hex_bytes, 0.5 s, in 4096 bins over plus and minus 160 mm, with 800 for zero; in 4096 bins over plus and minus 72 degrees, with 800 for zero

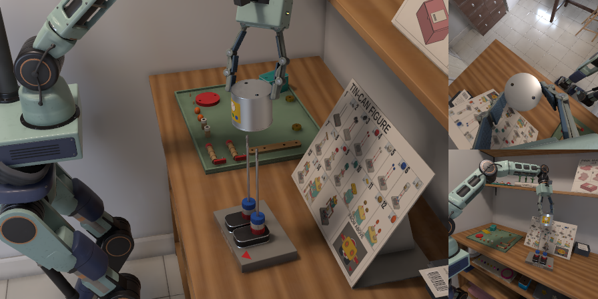R 34 630 1207, -18 91 -38, -91 0 41, 84. Base. Camera 1012, -2 54 84, 100 4 0

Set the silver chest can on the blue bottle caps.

7DB7E79577E77FE82876E800800800
